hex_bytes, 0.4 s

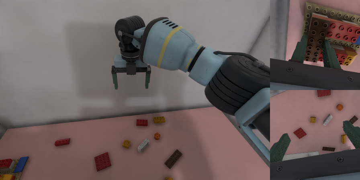R -14 321 420, 0 100 0, 100 0 3, 110. L -607 579 196, 1 100 0, 99 -1 16, 31. Base. Camera 634, 0 63 77, 100 0 0

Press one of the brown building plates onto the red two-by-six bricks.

8008008008008008000008047FC7D27FE7F080160F800800800
